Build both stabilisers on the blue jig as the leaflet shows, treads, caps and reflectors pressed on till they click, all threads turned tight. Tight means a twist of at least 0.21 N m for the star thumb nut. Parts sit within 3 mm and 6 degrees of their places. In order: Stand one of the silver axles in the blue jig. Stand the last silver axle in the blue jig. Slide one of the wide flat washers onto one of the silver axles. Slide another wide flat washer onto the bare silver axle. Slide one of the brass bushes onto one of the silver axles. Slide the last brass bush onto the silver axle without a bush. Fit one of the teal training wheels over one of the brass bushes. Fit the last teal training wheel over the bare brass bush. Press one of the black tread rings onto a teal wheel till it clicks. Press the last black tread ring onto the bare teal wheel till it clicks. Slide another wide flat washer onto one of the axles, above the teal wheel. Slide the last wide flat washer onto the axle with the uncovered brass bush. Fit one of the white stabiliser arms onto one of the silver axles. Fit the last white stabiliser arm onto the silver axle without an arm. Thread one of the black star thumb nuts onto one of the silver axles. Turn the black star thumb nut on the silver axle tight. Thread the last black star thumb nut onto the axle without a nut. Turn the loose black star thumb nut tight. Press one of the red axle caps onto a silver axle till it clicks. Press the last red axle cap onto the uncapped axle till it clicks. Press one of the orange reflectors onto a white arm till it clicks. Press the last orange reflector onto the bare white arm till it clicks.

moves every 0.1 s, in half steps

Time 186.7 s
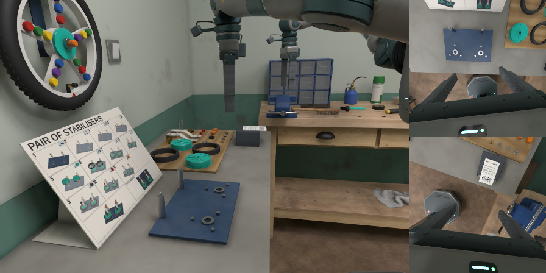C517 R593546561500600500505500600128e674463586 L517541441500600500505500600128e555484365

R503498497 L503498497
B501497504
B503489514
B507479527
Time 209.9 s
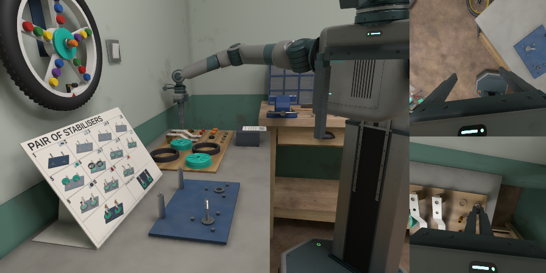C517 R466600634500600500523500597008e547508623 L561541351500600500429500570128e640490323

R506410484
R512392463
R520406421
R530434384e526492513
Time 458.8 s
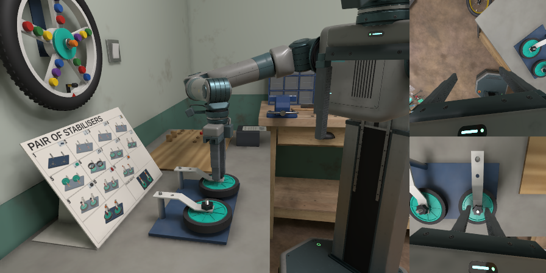C517 R508597448500600500537500593042e494535531 L562541351500600500429500570128e641489323

R501498501500358500500
R500498503500358500500
R500498503501356499500e494476500
R501498501500356500500
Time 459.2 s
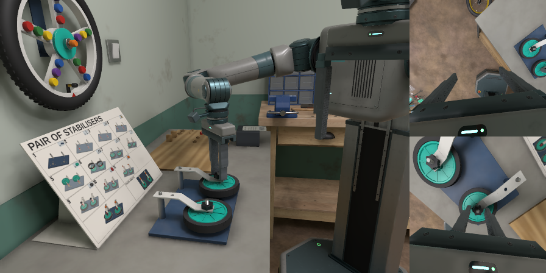C517 R509598448500600500455500589042e494532531 L562541351500600500429500570128e640489323

R501498501500358500500
R501498501500358500500
R500498503500358500500
R500498503500356500500e497480494
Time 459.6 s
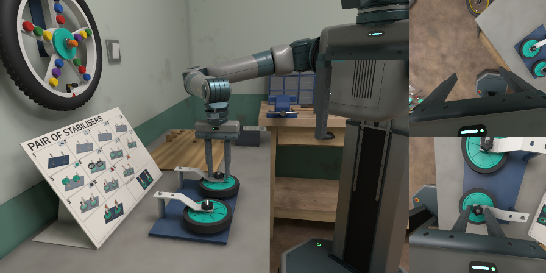C517 R508598448500600500401500515042e493529531 L562541351500600500429500570128e640489323

R501498501500356500500
R501498501500358500500
R501498501500358500500
R501500501500358500500
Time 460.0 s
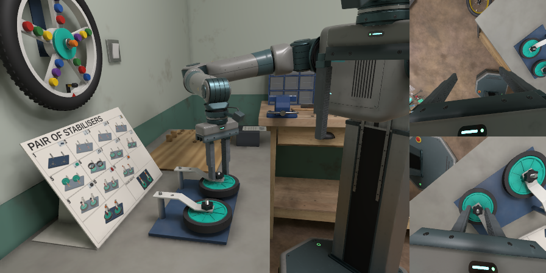C517 R508598448500600500424500436042e493526531 L562541351500600500429500570128e640489323

R501498501500356500500e497482497
R501498501500358500500
R501498501500376500500
R501498501500404500500
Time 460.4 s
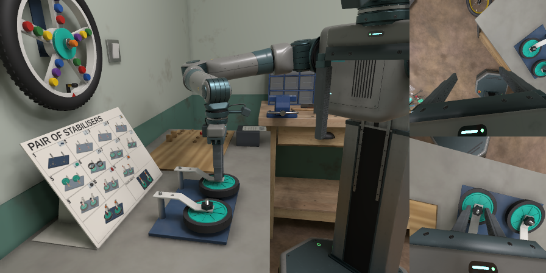C517 R509598448500600501492501400042e492523530 L562541351500600500429500570128e640489323

R500498503497440500500
R500498503497470500460
R500498503500490500460
R501498501500498500469
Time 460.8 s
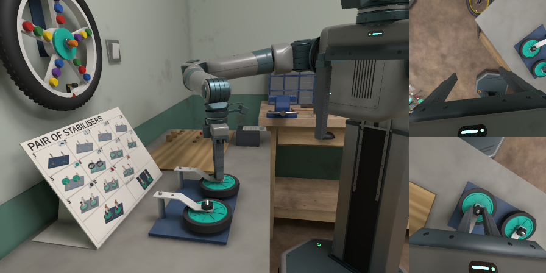C517 R508598448500600500512500401028e492523531 L562541351500600500429500570128e640489323

hold
R501498501500502500500
R501498501500534500500
R501498501500580500500
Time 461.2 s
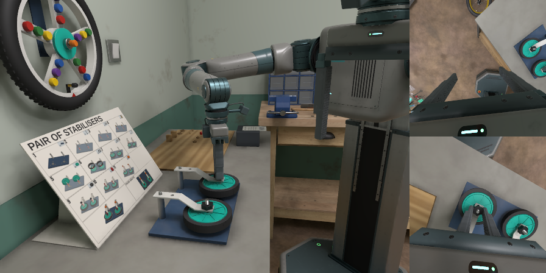C517 R508598448500600500501500400028e492523531 L562541351500600500429500570128e640489323

R501498501500618500500e501510499
R501498501500636500500
R501498501500640500500
R501498501500642500500
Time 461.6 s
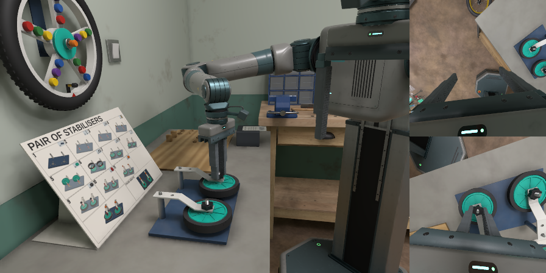C517 R508598448500600500430500428028e493525531 L562541351500600500429500570128e641489323

R501498501500642500500e501512499
R503498503500644500500
R503498503500644500500
R503498503500644500500
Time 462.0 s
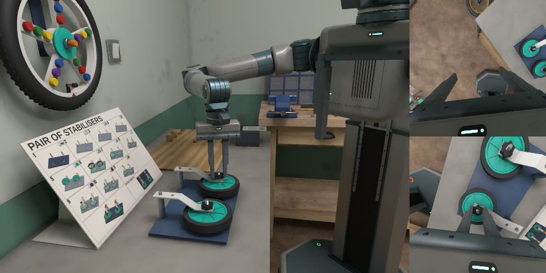C517 R508598448500600500400500505028e493528531 L562541351500600500429500570128e641489323

R501498501500642500500
R501498501500642500500
R501498501499642499500e503514500
R503498503499644499500
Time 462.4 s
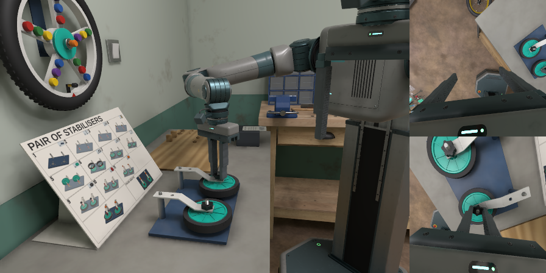C517 R508598448500600500430499571028e493531531 L562541351500600500429500570128e641489323

R503498503499644499500
R501498501500644500500
R501498501500642500500
R501498501500642500500
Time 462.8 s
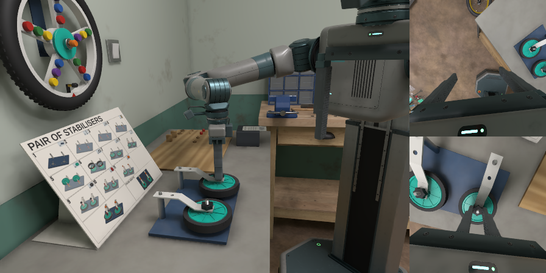C517 R508598448500600500518500598028e494534531 L562541351500600500429500570128e641489323

R501498501499640499500e506520497
R501498501499622499500
R501498501500594500500
R501498501500558500500
